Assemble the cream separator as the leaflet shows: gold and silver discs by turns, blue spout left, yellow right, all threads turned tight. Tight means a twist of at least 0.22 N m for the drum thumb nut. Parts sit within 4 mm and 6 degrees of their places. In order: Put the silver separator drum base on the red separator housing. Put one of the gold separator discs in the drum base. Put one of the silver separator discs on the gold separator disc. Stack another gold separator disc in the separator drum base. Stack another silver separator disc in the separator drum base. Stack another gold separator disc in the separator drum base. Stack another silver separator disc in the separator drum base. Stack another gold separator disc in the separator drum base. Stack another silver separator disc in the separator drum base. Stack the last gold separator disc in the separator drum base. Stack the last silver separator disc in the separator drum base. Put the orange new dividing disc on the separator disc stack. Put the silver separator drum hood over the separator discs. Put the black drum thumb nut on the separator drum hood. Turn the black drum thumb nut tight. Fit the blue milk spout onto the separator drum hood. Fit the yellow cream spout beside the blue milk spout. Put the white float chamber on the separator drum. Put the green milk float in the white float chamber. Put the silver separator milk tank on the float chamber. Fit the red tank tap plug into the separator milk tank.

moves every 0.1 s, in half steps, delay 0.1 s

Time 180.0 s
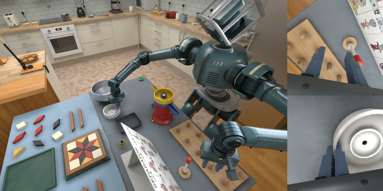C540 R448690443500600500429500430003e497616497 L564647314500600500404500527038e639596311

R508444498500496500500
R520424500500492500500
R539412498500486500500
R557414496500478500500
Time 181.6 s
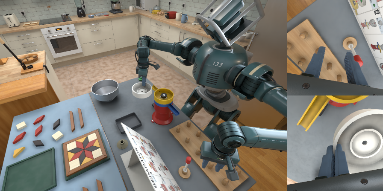C540 R500634439499600500491500400003e499593513 L564647314500600500404500527038e639596311

R591494492500464500500
R584498492499468498500
R563500493501476497500
R540500495501484497500
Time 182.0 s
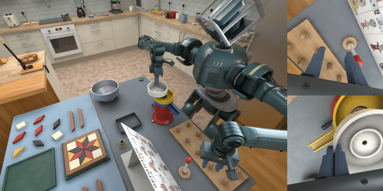C540 R520632437499600500518500402003e498591508 L564647314500600500404500527038e639596311

R519500498
hold
hold
hold
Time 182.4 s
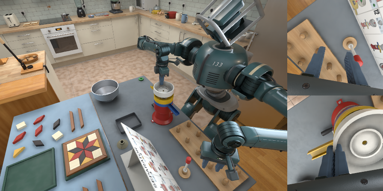C540 R525632437500600500525500403003e497591505 L564647314500600500404500527038e639596311

R502506499
R504514500
R504520500498500501500
R502522499
R502518499e501500502
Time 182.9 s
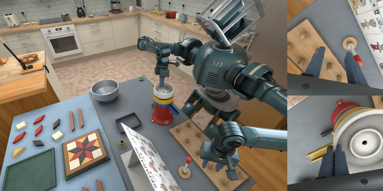C540 R526635437500600500525500403003e497592505 L564647314500600500404500527038e639596311

R500512500500500500512e501498502
R500506500
hold
R500500500
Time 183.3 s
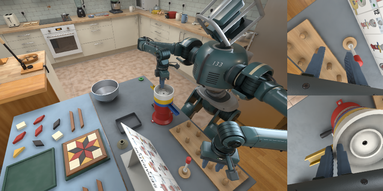C540 R526638437500600500525500403013e497593505 L564648314500600500404500527038e639596311

hold
hold
R500488500
R501472502
R498452505500502500500
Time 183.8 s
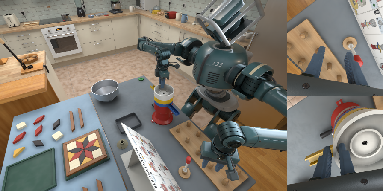C540 R526637437500600500525500403015e497593506 L564647314500600500404500527038e639596311

R496444515500504500500
R487462534500508500500
R481492555500514500500
R474518573500520500500
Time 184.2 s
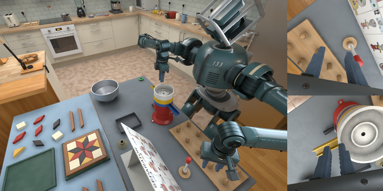C540 R525627440500600500521500402015e498589509 L564648314500600500404500527038e639596311

R469536587502524499515
R467544592502526499500
R467546592500526500500
R466546590501526502500
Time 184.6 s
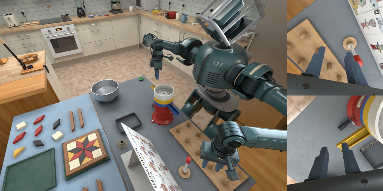C540 R518634458500600500504500400030e508595531 L564647314500600500404500527038e639596311

R466546590501524502500
R469546591502524499500
R469546591502526499500
R466546590500526500500
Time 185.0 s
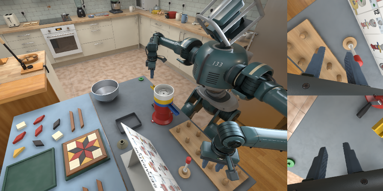C540 R511644478500600500486500401030e527599551 L564647314500600500404500527038e639596311

R466546590501524502500
R467546592501524502500e575498534
R467546592500526500500e563502522
R466546590500526500500
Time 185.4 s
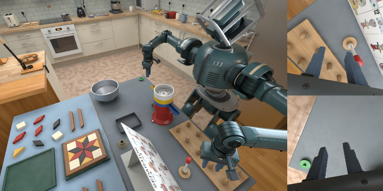C540 R504654497500600500467500406030e546598560 L564647314500600500404500527038e639596311

R468546589501526502500
R468546589501524502500
R466546590500524500500
R467546592500526500500e515502504
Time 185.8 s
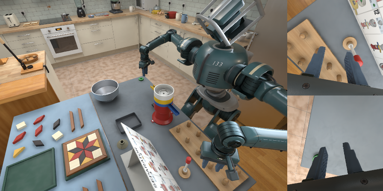C540 R497664517500600500450500414030e555597563 L564647314500600500404500527038e639596311

R468544589501526502500e507506501
R469542582501524502500
R472538574502520499500
R478526554500514500500
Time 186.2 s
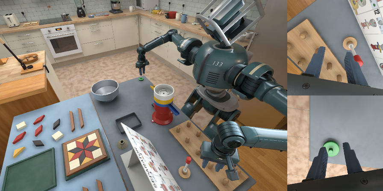C540 R490674536500600499434500425030e557597563 L564648314500600500404500527038e639596311

R488516532500510500500
R496508515
hold
R500500500
